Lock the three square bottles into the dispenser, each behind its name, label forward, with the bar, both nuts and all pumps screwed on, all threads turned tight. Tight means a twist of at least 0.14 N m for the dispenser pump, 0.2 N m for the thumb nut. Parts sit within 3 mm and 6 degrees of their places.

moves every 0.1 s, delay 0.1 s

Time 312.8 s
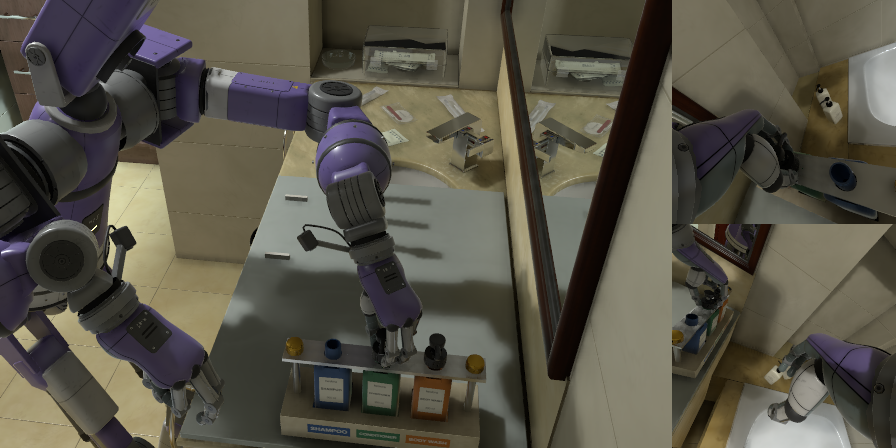C537 R455662378500600501591501458050t515514624i524579625m506579625r490540566e362624361 L517686420500600499447501585023t517474624i525435626m505437626r490457556e498641517

Lt501501500i499498500m500499500
Lt500502500i499498500m500499500
L499499500500501501500t499502500i499499500m500498500
Lt499503500i500498500m500497500
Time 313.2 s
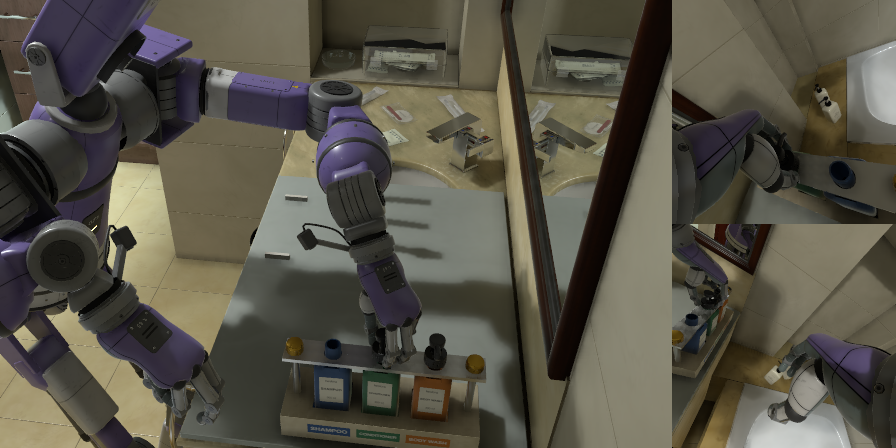C537 R455662378500600501591501458050t515514624i524579625m506579625r490540566e363624361 L517686421500600500448500586028t518476624i524432626m505435626r490457556e498641517

L499500500t499507500i500492500m500489499r500502504
Lt498512500i500487499m501482498r500501505
Lt498516500i500484500m501481499r500501505
Lt499512500i500488500r500501505
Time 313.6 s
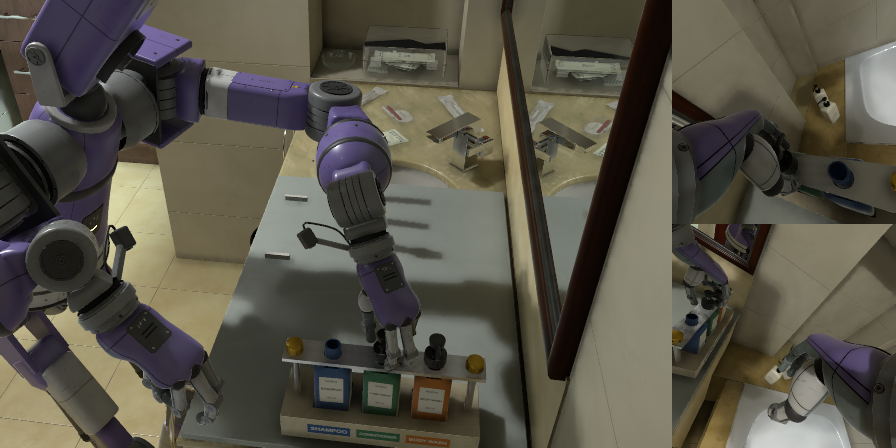C537 R455662378500600501591501458050t515514624i524579625m506579625r490540566e362624361 L517686421499600500449500586054t516487625i524419626m506418625r490458561e498641517

Li500493500r500501505
Lt500502500r500501504
hold
hold
